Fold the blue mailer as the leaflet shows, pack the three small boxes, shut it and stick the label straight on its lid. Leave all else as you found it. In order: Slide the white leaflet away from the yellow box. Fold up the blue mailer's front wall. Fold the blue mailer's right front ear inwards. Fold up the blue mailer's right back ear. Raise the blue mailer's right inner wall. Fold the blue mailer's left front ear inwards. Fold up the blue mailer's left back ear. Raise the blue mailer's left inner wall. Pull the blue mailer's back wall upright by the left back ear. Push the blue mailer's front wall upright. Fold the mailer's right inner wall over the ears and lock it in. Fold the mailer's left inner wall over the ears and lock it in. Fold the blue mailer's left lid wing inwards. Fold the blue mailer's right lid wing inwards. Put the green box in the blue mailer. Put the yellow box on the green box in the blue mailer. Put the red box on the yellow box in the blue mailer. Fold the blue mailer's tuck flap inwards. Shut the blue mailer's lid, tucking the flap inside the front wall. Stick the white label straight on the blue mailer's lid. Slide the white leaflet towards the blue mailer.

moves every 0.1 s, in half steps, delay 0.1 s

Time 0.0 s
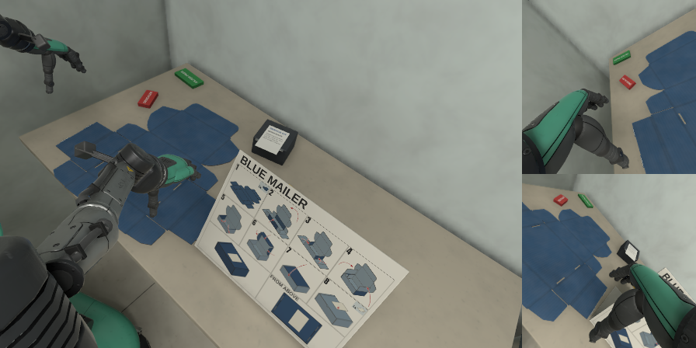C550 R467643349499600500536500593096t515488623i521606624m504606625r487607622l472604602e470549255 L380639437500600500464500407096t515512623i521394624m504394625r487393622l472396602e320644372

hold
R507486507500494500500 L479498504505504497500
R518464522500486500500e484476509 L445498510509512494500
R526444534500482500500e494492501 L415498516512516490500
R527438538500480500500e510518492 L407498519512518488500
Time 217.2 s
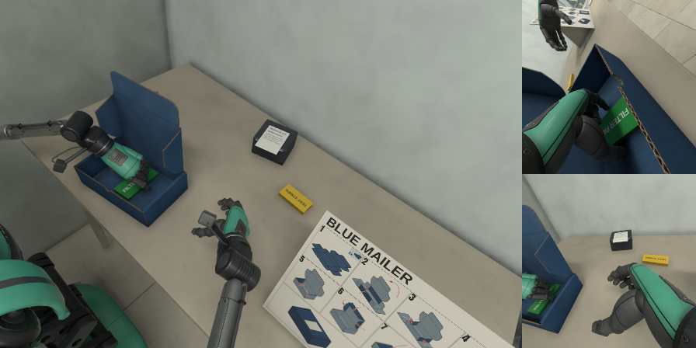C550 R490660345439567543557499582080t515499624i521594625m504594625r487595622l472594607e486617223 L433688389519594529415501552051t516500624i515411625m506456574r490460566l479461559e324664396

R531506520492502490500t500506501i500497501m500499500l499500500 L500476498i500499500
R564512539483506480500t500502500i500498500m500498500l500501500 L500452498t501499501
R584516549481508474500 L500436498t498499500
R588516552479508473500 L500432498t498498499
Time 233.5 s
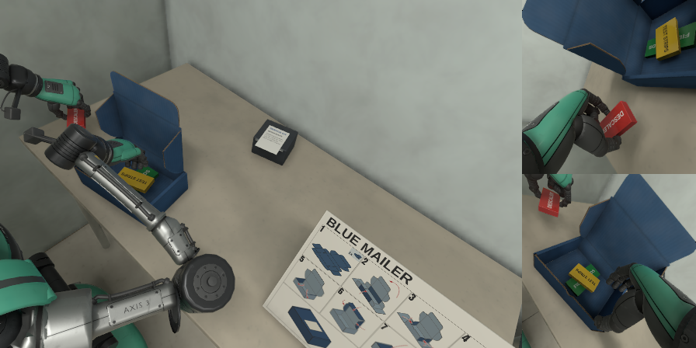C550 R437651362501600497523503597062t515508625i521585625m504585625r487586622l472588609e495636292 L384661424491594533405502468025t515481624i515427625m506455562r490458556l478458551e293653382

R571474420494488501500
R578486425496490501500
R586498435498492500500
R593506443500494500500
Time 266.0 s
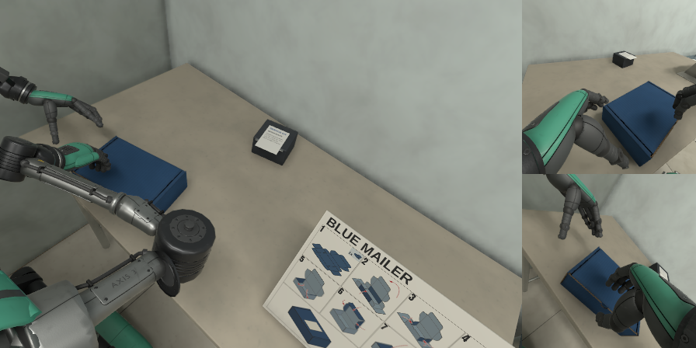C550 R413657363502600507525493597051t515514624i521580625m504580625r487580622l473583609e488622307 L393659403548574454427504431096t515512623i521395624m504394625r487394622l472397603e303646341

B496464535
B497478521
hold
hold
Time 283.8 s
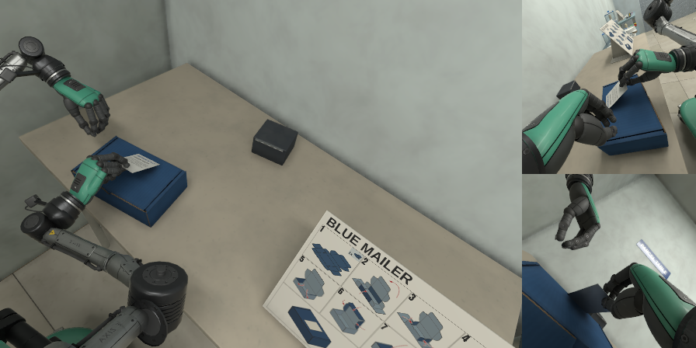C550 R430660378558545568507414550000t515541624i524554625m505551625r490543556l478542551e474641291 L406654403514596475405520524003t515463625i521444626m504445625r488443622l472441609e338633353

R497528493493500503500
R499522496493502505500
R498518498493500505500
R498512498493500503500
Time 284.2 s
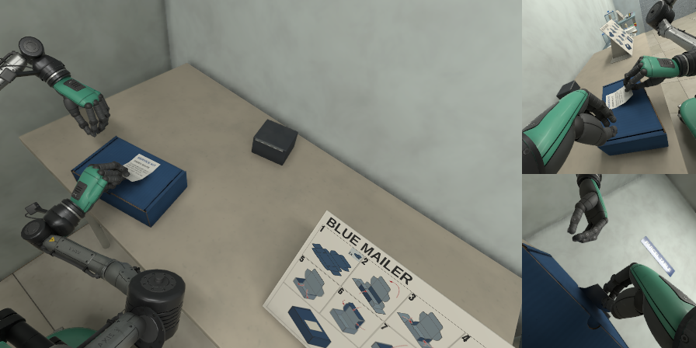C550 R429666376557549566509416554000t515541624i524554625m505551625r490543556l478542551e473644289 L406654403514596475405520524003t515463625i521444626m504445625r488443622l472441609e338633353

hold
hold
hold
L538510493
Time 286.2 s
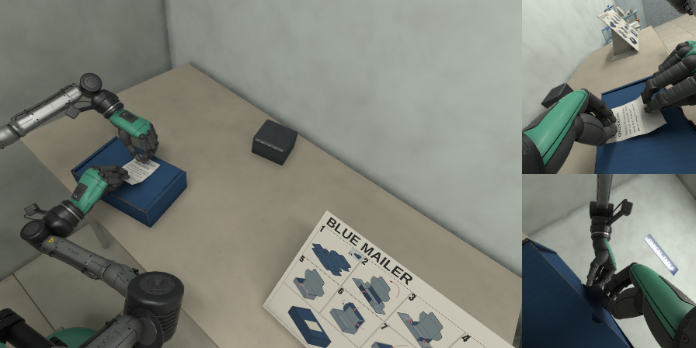C550 R429668375556551565510418556000t514541623i523554625m505551625r490543556l478542551e472644289 L438669395514596475405521524002t516461624i521444625m504445625r488444622l472441609e358636351

L502510498
Lt499503501
hold
Lt498503501
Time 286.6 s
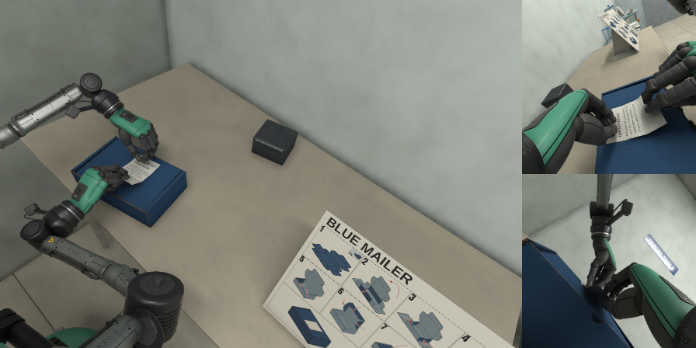C550 R429668375556551565510418556000t514541623i523554625m505551625r490543556l478542551e472644289 L438669395514596475405521524002t516461624i521444625m504444625r488444622l472441609e358636351

hold
Rt499508497i499495498m500495497
R502498500t500503499i500498499m500498499 L500510498
R502496500t500499500i500501500m500501500
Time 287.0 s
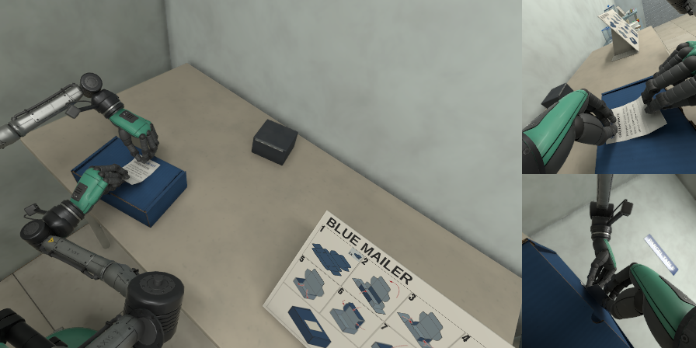C550 R429668375556551565510418556000t514541623i523554625m505551625r490543556l478542551e472644289 L438669395514596475405521524002t516462624i521444625m504444626r488444622l472441609e358636351

Rt500499500i500501500m500501500 L500508498t497503501
Rt500498500i500502500m500502500
Rt500497500i500503500m500503500
Rt499494500i500505500m500507500r500499501l500499501 Lt498504500
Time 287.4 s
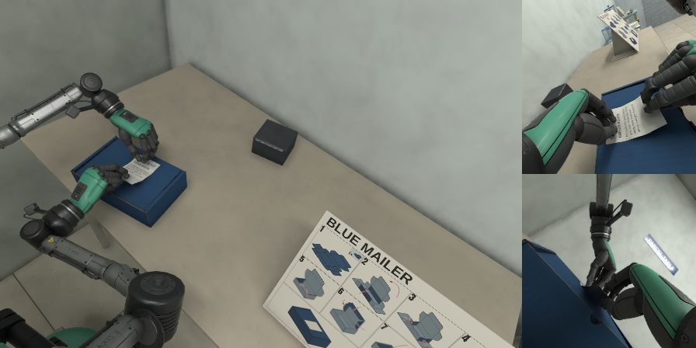C550 R429667375556551565510418556000t515540624i523555625m505553625r490543556l478542551e473644289 L438669395514596475405520524003t515462625i521444625m504444626r488444622l472441609e358636351

Rt499492500m500507500r500499502l500500503
Rt499492501r500498506l500499504
R500498500t499493501i501501501m501503501r500499504l501498506
Ri501501501r500499507
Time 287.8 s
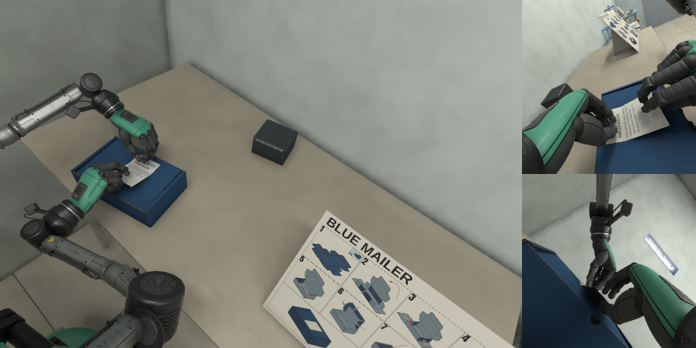C550 R429667375556551565510418556012t516533624i523560625m505560625r490542559l478542554e473644289 L438669395514596475405521524003t515462624i521444625m504444626r488444622l472441609e358636351

R499498496m501501500l501500502
R496498491r500499503l500500502 Lm500500499
R494496487t498499500r500500502
R491494484t497500500r500500501
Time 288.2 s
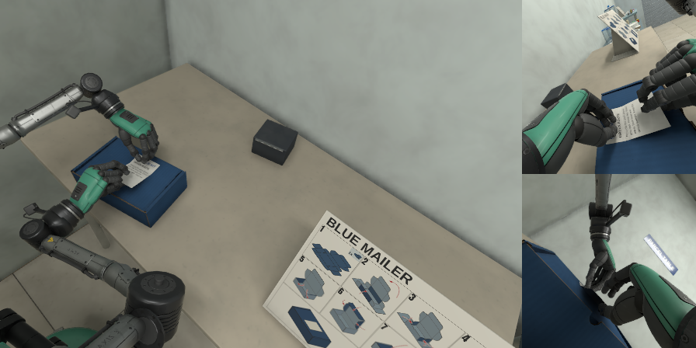C550 R429667375557551565510418556017t516529625i524561626m506561625r490540565l478540558e473644289 L438669395514596475405521524003t516462624i521444625m504444625r488444622l472441609e358636351

R490496480t497501500l501499501 Lt495504501
R487496475e496516487 Lm500500501
R483498470t498501500e494526478
R481502464500500502500t498501500e489534471 Lt494505502
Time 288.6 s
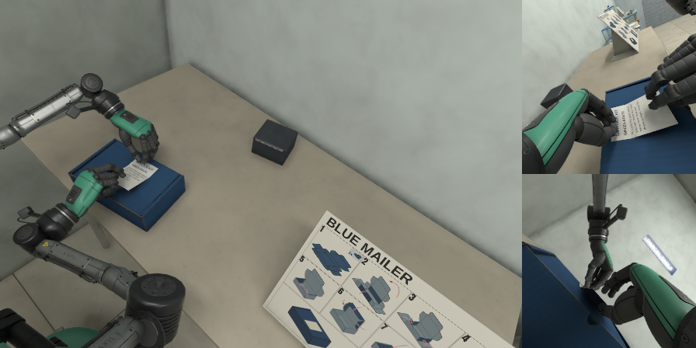C550 R427666372556551565510418556016t515530625i524561626m507562625r490540566l479539560e473645288 L438669395514596475405521524002t517461624i521444625m504444625r488444622l472441609e358636351

R479506459497502504500t500502500e486538467 Lt494505502
R479510459497502504500t501502500e485540464 Lt494506501
R479518459497502504500e481540462
R484524466495502505500e481538460 Lt494507501
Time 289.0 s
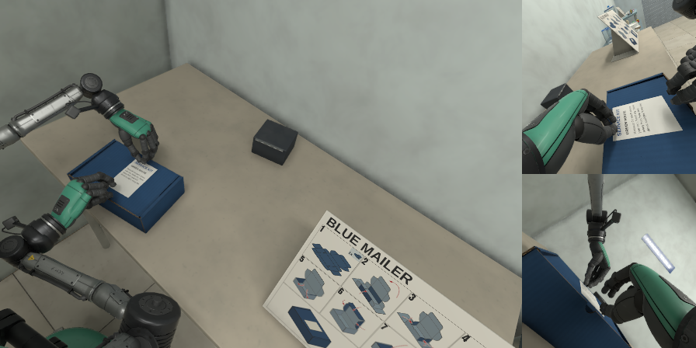C550 R422667362556553564512419557014t514532625i524561626m507562625r490540566l479539560e469655279 L438669395514596475405521524001t516460624i521444625m504444626r488444622l472441609e358636351

R490532478493502505500e483530464
R494536489493500505500
R498536498493500503500 L498510502t494507501
R503534507493500503500 Lt494508501
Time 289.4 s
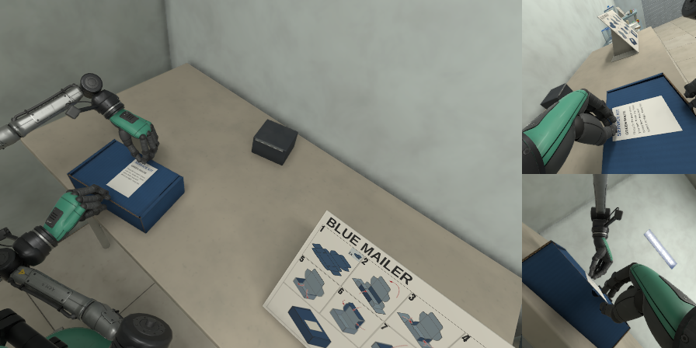C550 R420672358555557561515421560014t514532625i524561626m507562625r490540566l479539560e467659274 L438669395514596475405521524002t515461624i521444625m504444626r488444622l472441609e358636351

R506526511
R511520516498500502500
R515516519 Lt498509502
R514514521i500497499 L499510504t500509503
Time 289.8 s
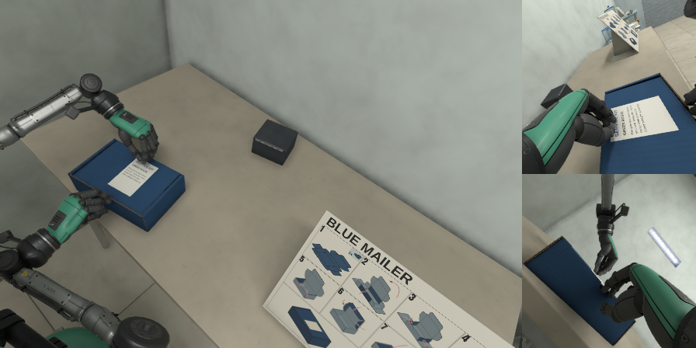C550 R420676359554559561516423561015t514532625i524563626m506561625r490540566l479539560e466659274 L438669395515596475405521524001t510461623i521444625m504444626r488444622l472441609e358636351

R513514517m500501501 Lt503509503
Ri500497499 Lt504509503
Lt505508502
Ri500496500 Lt506508502
Rm500503502
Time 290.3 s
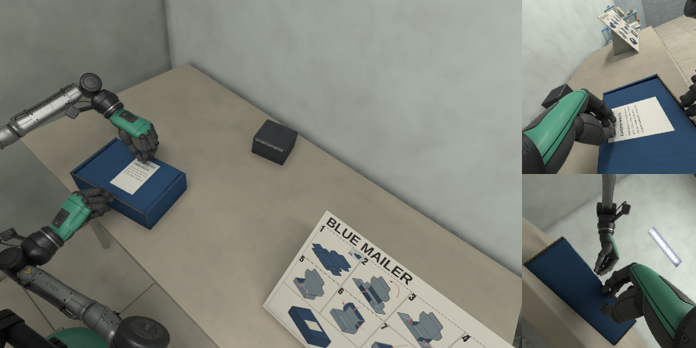C550 R421677361553559561516422561014t514532625i524563625m506560625r490540566l479539560e466659274 L438668395515596475405521524004t511463625i521444625m504444626r488444622l472441609e358636351

R509510508i500495500 Lt506507502
R507508507i500495499 Lt505507501
R507504505m500504501 Lt505506501
R506502503
Ri499495499
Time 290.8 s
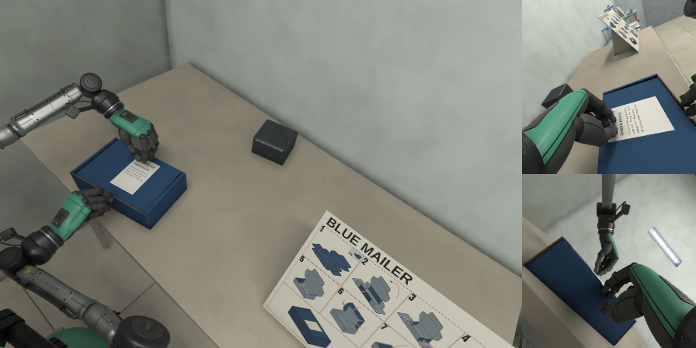C550 R421676360553559561516423561013t514532625i524562626m506559625r490540566l479539560e466659274 L438669395515596475405521524004t516464625i521444625m504444626r488444622l472441609e358636351

R504502503m500505502
Lt499505501
Ri499495498m500506502
Lt497504501
Ri499494498 L499508496t496504501
L494508487
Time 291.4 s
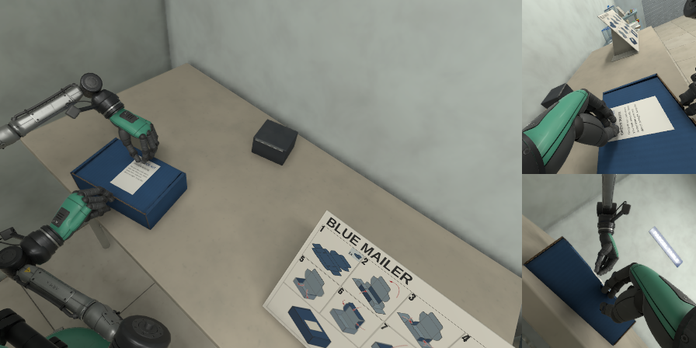C550 R421676360553560560516423562014t514532625i524562626m506560625r490540566l479539560e466659274 L438669395514596475405521524005t519464625i521444625m504444626r488444622l472441609e358636351

Rm500507502 L490510478t496503501
L487510473t498503501
L487510471
Rm500508503 L487510471t502505502
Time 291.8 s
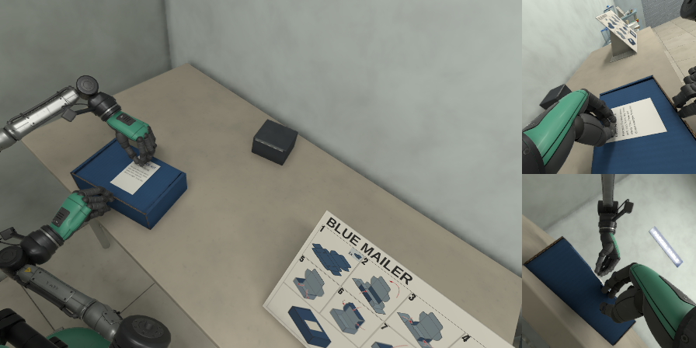C550 R421676361554560560516423562014t514532625i524562626m506560624r490540566l479539560e466659274 L437669392515596475405521524003t512462624i521444625m504444626r488444622l472441609e355639350

Ri499493498 L487510473
Rm501508503 L487510473498502502500t503506502
L487510471t504507502
Rm501509504 L487510471
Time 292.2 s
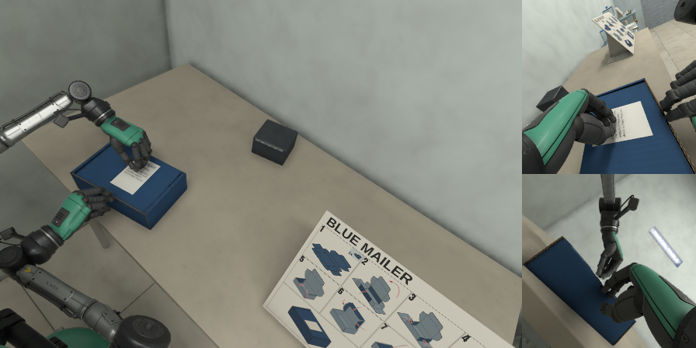C550 R421676360554560560516423562014t514532625i524562626m506560624r490540566l479539560e466659274 L434669386514596475405521524001t512461624i521444625m504444626r488444622l472441609e349644347

L487510473t505507501
L485510473
Ri498492498 L485510473t504507501
Rm500510504 L487508471
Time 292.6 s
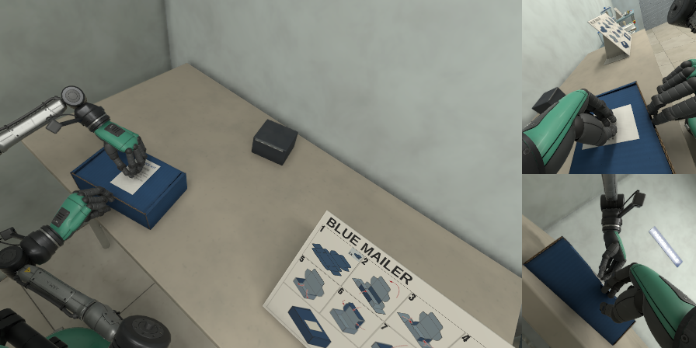C550 R421676360554559560516423562014t514532625i524562626m506560625r490540566l479539560e466659274 L432669381514596475405521524003t516462624i521444625m504444625r488444622l472441609e344647345

Ri498492497 L487510471
L487510473t501505502
L487510473
Ri498491497m501511504 L487510473
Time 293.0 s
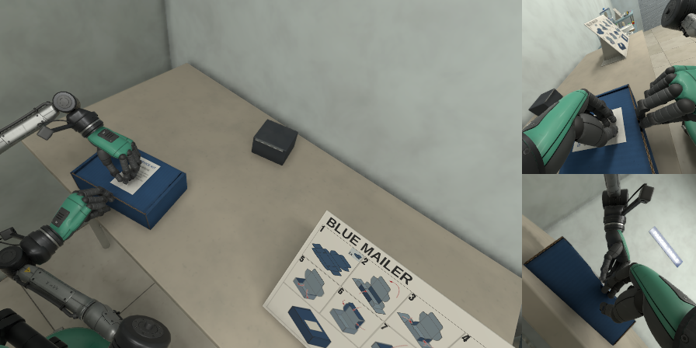C550 R421676360554559560516423562014t514532625i524562626m506560625r490540566l479539560e466659274 L430669376514596475405521524004t516463624i521444625m504444626r488444622l472441609e341648343

L488510475t501506502
hold
L495508493
Ri498490497m501512504 Lt501506501
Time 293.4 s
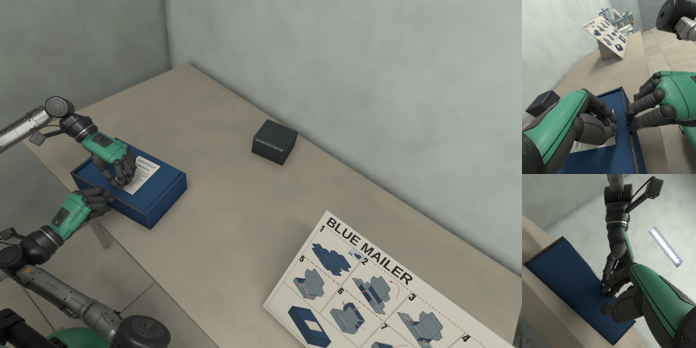C550 R421676360554559560516423562014t514532625i524562626m506560625r490540566l479539560e466659274 L428669372515596475405521524002t516462625i521444625m504444626r488444622l472441609e338650341

hold
hold
R504500503i498490496
R504496503i498489496m501513504 Lt500505501
R504494503
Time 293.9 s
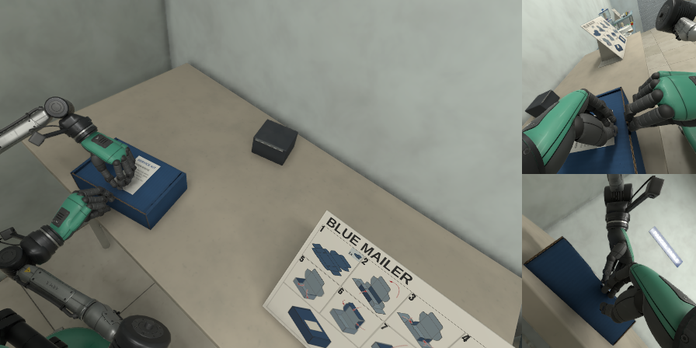C550 R421676360554560560516423562014t514532625i524562626m506560625r490540566l479539560e466659274 L428669372514596475405521524004t516463624i521444625m504444625r488444622l472441609e338650341

R504492503 Lt499504501
R502490502
R502486502m501515504 Lm499500500
hold
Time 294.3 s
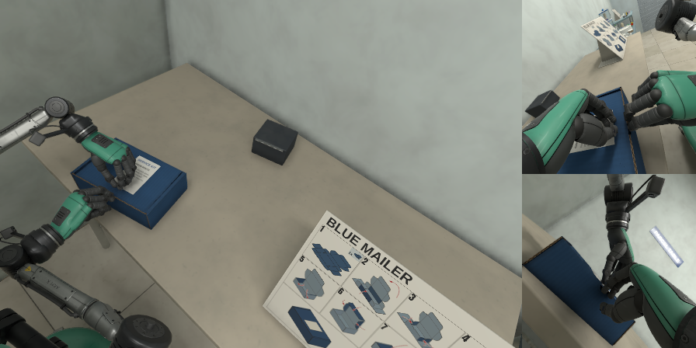C550 R422676361554560559516424563013t514532625i524561625m506559625r490540566l479539560e467659274 L428669372515596475405521524003t516463624i521444625m504444625r488444622l472441609e338650341

Ri500498499m501512503
Ri501507503m500496499
Ri501508503m499489497
Ri501506502m499490497 Lm501500500
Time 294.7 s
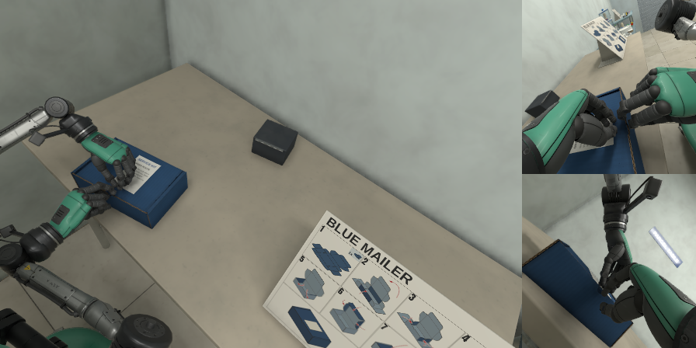C550 R422674361554560560516423562016t514532625i523557624m507570628r490540566l479539560e467659274 L428669372515596475405521524003t515463624i521444625m503444625r488444622l472441609e338650341

L500500500500500500500
Rm500498499 Lt500503502
Lt500503501
Rm500498500
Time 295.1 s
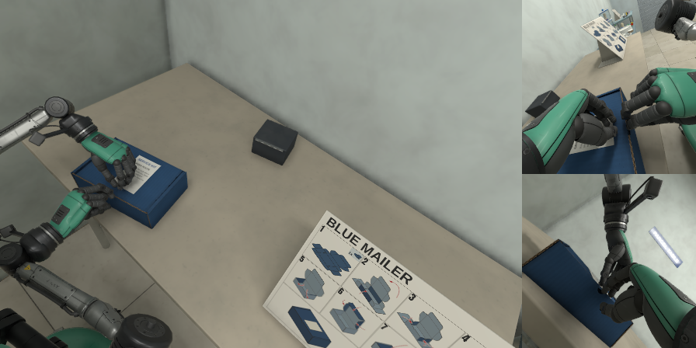C550 R422674361554560560516423562014t514532625i524561625m506562625r490540566l479539560e467659274 L428669372515596475405521524004t515463625i521444625m504444625r488444622l472441609e338650341

Rm500499500
L500500500
Lt500502501
Lt500502500
Lt500501500
Rt501499500i500501500m500501500 Li500499500m500499500r500499500
R499490494t501494500i500506500m500506500 Lt499507500i500494500m500494500r500494500l500494500
R497476483t500488500i500512500m500512500 Lt499515500i500488500m500488500r500489500l500491500
R506460471t500489500i500511500m500511500 L496490501t499522500i500484500m500488500r500484500l498485501
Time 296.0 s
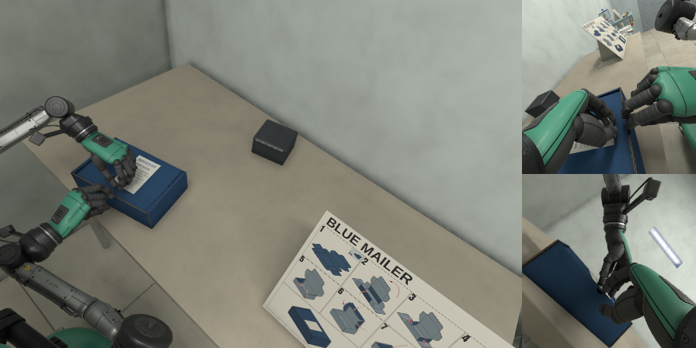C550 R422673360554560560516423562021t515529625i524565625m506565625r490540566l479539560e467659274 L428669372515596475405521524010t515466624i521441625m504440625r488440622l472438609e338650341

R518448461i500507500m500507500 L489480502t500523499i500488500m500488500l500488500
R539444459 L481470502500498502500i500493500r500493500l501492500
R557448460 L473466501500494502500t501500500
R569454460e558494452 L456468497503488505500t500493501
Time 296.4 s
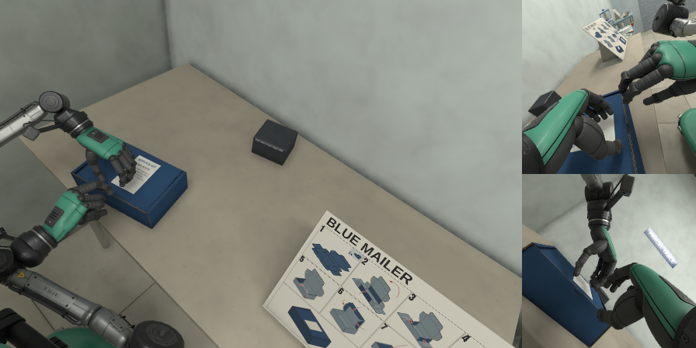C550 R427663353553560560516424562039t515520625i524574625m506574625r490540566l479539560e473658271 L425665373514596475405520524047t515489624i521426625m504427625r488426622l472424609e337649341

R573458461e557492446 L436476494505482507500
R572458463e561484449 L416484490506474509500
R572458465e564474455 L405490486506470509500
R552470473e547478468 L401492485508468510500
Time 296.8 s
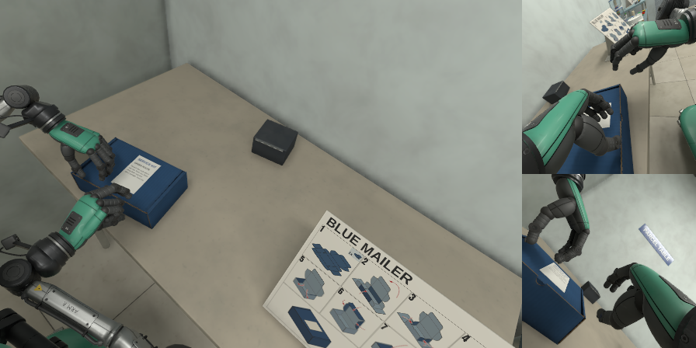C550 R443653344553560560516424563040t515520625i524574625m506574625r490540566l479539560e489654259 L409661371513598482401514507040t515481625i521426626m504426625r488425622l473423609e319648336

R525486487e521488484 L401494485508468510500
L429494490506476509500
L464498495
hold
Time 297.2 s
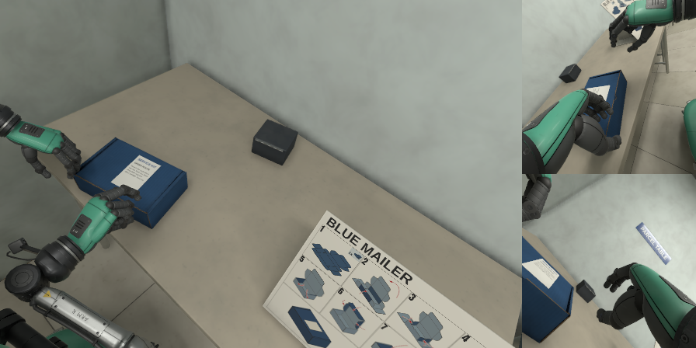C550 R446651342553560560516423562040t515520625i524574625m506574625r490540566l479539560e491653257 L395660369510599489401509491040t515481625i521426625m504426625r488425622l473423609e304644328

hold
hold
hold
hold
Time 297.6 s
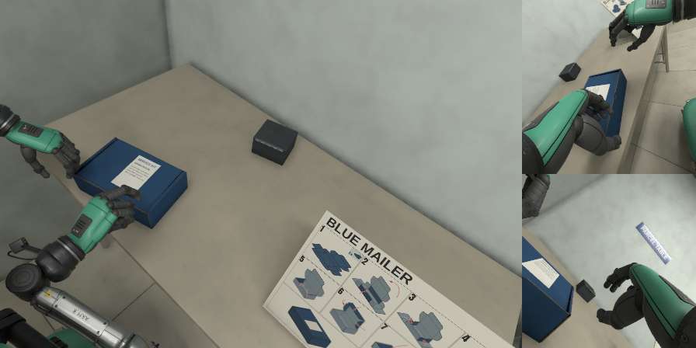C550 R446652343554560560516423562040t515520625i524574625m506574625r490540566l479539560e491653257 L395660370510599488401509491040t515481625i521426626m504426625r488425622l473423609e304643328

hold
L500500500
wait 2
B501498499
B503489491
B507475479
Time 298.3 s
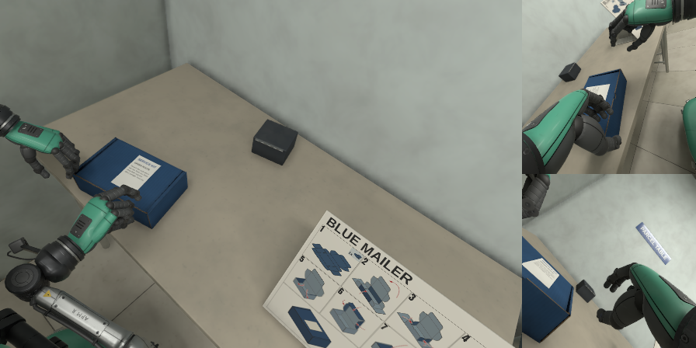C550 R446652342554560560516423562040t515520625i524574625m506574625r490540566l479539560e491653257 L395660369510599488401509491040t515481625i521426626m504426625r488425622l473423609e304643328

L507500497500500500500 B511459466
B514448458
R513502498500500502500 B515442453
B515443453
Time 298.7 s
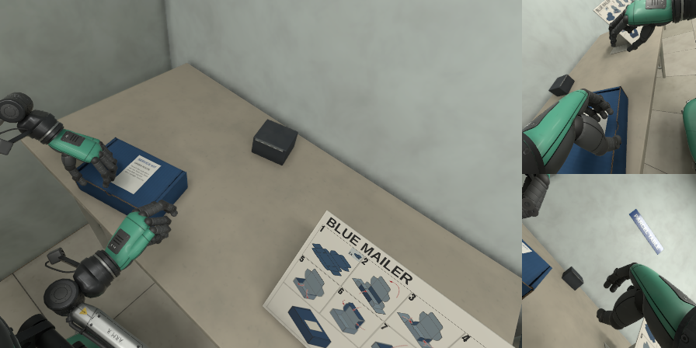C550 R472652333559560554522424561040t515520625i524574625m506574625r490540566l479539560e505653246 L423660365509599487400509501040t515481625i521426626m504426625r488425622l473423609e324644331

B513450458
R494496499 B510462468
B506478481
hold
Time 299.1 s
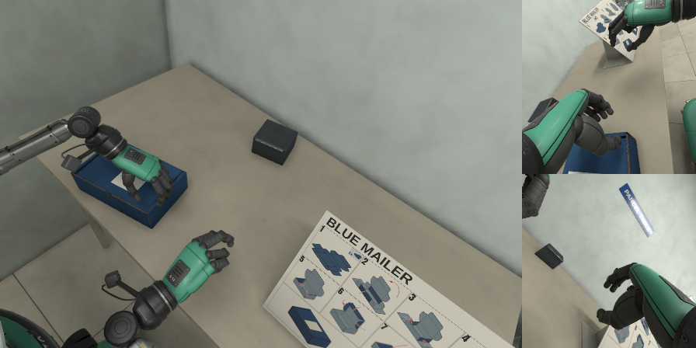C550 R500652318564560547529424558040t515520625i524574625m506574625r490540566l479539560e525653227 L455660355507599486401508512040t515481625i521426626m504426625r488425622l473423609e355644333

hold
hold
hold
hold
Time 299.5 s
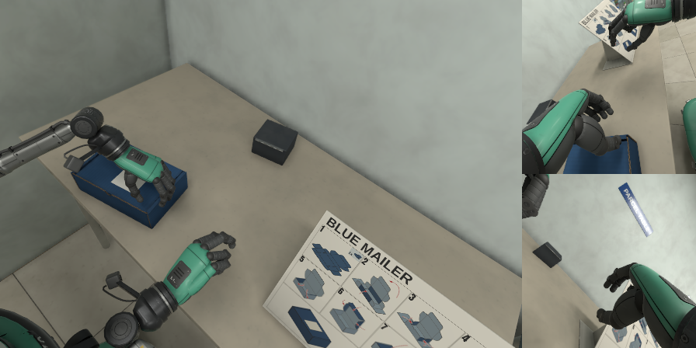C550 R499652319565560547529424558040t515520625i524574625m506574625r490540566l479539560e526653225 L454660356508599486401509512040t515481625i521426625m504426625r488425622l473423609e357643333

hold
hold
hold
hold
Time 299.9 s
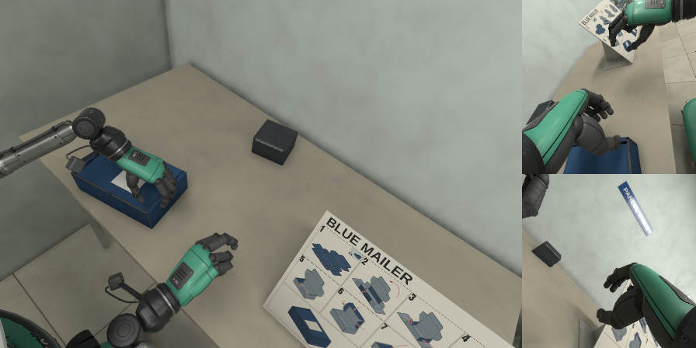C550 R500652318565560547529424558040t515520625i524574625m506574625r490540566l479539560e526653225 L455660355507599486401509512040t515481625i521426626m504426625r488425622l473423609e358643333

hold
hold
Rt500497500i500504501m500502500
Rt500488501i499514502m500509501r500496509l500500502
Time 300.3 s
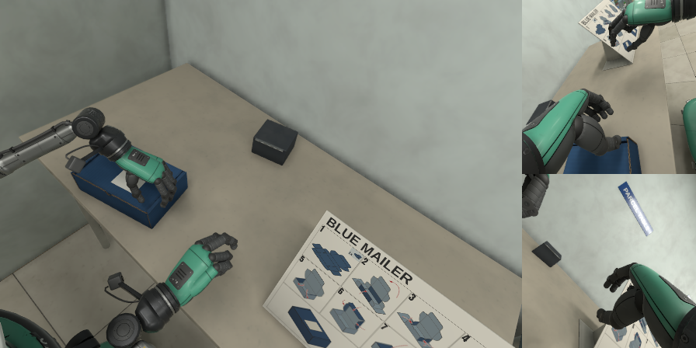C550 R500652318565560547529424558041t515519625i524575626m506575625r490540566l479539560e526653225 L455660355507599486401509512040t515481625i521426626m504426625r488425622l473423609e357643333

Rt500477501i498520501m499520502r499505534l501499522
Rt500474498i498525497m498523501r496537553l498520544
Rt500481497i498517497m498522499r497564542l491555541
Rl492559519
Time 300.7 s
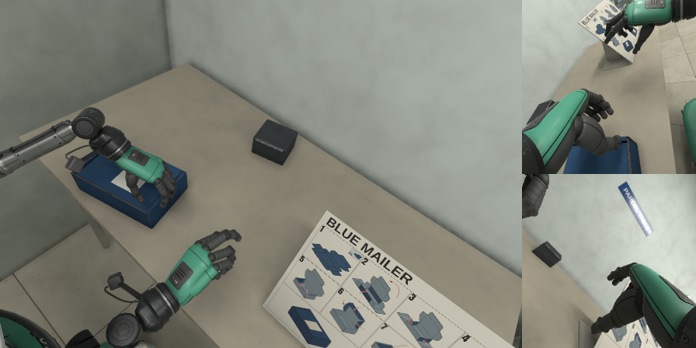C550 R500652318565560547529424558095t515491624i521603625m505600627r486574622l476561607e526653225 L455660355507599486401509512040t515481625i521426626m504426625r488425622l473423609e357644333

Rr501527501l496538499
Rr501513498l500517494
R504496501500500502500t500502501i500498501m500498500r500502499l501493502
R530472502492500511500t500508501i500493501m500492499r500493499l501491504
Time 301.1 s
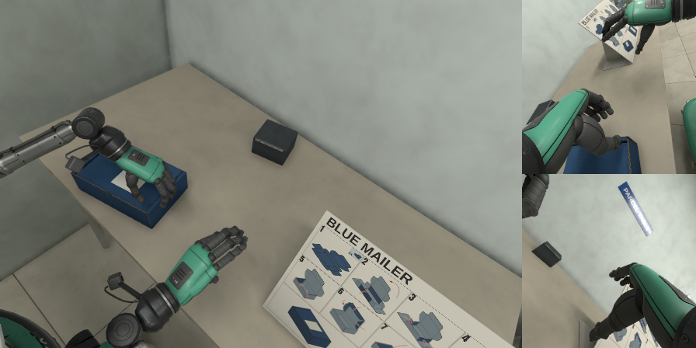C550 R500652318565560547529424558096t515488623i521605624m504606626r487604622l472600605e526653225 L455660355507599486401509512040t515481625i521426626m504426625r488425622l473423609e357644333

R560442504482500521500t500511501i500489501m500488500r500490499l500495502
R581422504474500528500t500513501i500488500m500489500r500489500l500495501
R583418504474498530500i500489500m500488500r500488500l500490501e542452502
R581418504476498530500i500489500m500488500r500488500l500490500e541450510
